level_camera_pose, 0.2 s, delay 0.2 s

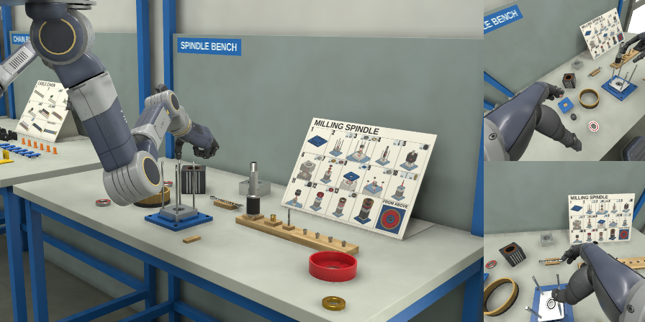R -132 332 1544, -21 80 56, 92 -3 38, 64, tips 15 8 124, 24 87 125, 6 88 125, -10 40 66, -21 39 60. L -474 229 1763, 18 94 -29, -85 0 -52, 96, tips 15 12 123, 21 -106 124, 4 -106 125, -13 -107 122, -28 -104 102. Base. Camera 1382, 0 22 98, 100 -1 0
R467583636479580556592497538064t500500500i500500500m500500500r500500500l500500500 L382557691518594471415500448096t500500500i500500500m500500500r500500500l500500500 B500500500

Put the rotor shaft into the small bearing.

R488582635486595527582496557039t500512500i500487500m500487500 L382557691518594471414500448096
